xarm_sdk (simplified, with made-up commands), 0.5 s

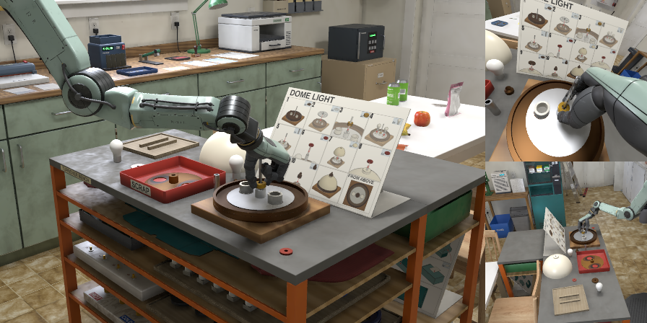R 654 -159 91, -5 34 -94, 99 12 0, 11, tips 18 35 149, 21 77 150, 8 53 83, -13 48 74. Base. Camera 147 -1456 606, 32 90 -31, 94 -33 -1
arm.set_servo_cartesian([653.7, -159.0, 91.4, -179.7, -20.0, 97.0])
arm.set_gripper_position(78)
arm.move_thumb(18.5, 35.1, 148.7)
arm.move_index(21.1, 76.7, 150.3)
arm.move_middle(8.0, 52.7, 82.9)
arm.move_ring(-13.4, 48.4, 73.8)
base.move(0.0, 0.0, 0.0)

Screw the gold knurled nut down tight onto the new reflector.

arm.set_servo_cartesian([652.9, -158.8, 91.2, -179.9, -20.1, 64.2])
arm.set_gripper_position(0)
arm.move_thumb(21.0, 49.6, 144.8)
arm.move_index(22.7, 63.9, 146.7)
arm.move_middle(8.0, 52.8, 77.6)
arm.move_ring(-13.5, 50.2, 68.5)
base.move(0.1, 0.0, 0.0)
